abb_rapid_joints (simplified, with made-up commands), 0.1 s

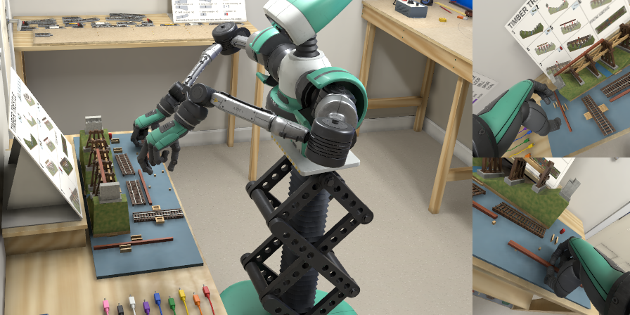R joints 78 78 -98 125 29 -50 76, 466 -261 12, 11 5 -99, 99 -4 10, 0, tips 18 36 107, 19 54 108, 7 44 66, -10 40 59, -21 40 54. L joints 110 68 -95 118 70 -71 54, 505 231 202, 0 -1 -100, -100 0 0, 38, tips 15 -20 124, 24 -73 125, 6 -73 125, -10 -40 66, -21 -39 59. Torso joints 273. Base. Camera 777 1657 981, -28 -84 -46, -96 29 6
T_ROB_R: MoveAbsJ [78.4,78.0,-98.1,125.2,29.4,-49.7,75.7], v10, fine, tool0;
T_ROB_R: g_MoveTo 0.0;
T_ROB_R: Set_thumb [17.9,35.8,106.6];
T_ROB_R: Set_index [18.9,54.1,108.5];
T_ROB_R: Set_middle [6.8,43.9,66.2];
T_ROB_R: Set_ring [-9.6,40.3,59.1];
T_ROB_R: Set_little [-20.7,40.4,53.7];
T_ROB_L: MoveAbsJ [110.4,68.0,-95.4,118.4,69.9,-71.4,54.2], v10, fine, tool0;
T_ROB_L: g_MoveTo 38.2;
T_ROB_L: Set_thumb [14.7,-20.2,124.0];
T_ROB_L: Set_index [23.9,-73.4,125.1];
T_ROB_L: Set_middle [6.2,-73.4,124.9];
T_ROB_L: Set_ring [-9.7,-40.0,66.1];
T_ROB_L: Set_little [-21.4,-38.8,59.4];
Set_torso [272.9];
Set_base [0.0,0.0,0.0];

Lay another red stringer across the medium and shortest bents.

T_ROB_R: MoveAbsJ [78.8,78.3,-97.7,125.7,30.3,-50.1,75.1], v20, fine, tool0;
T_ROB_R: Set_thumb [20.8,58.3,91.2];
T_ROB_R: Set_index [23.7,33.1,92.0];
T_ROB_R: Set_middle [6.8,43.9,63.2];
T_ROB_R: Set_ring [-9.6,41.1,57.3];
T_ROB_R: Set_little [-20.7,40.4,51.7];
T_ROB_L: g_MoveTo 38.4;
T_ROB_L: Set_thumb [14.8,-20.6,124.0];
T_ROB_L: Set_index [23.9,-73.5,125.1];
T_ROB_L: Set_ring [-9.8,-39.9,66.1];
T_ROB_L: Set_little [-20.7,-39.1,59.9];
Set_base [0.1,-0.1,0.0];
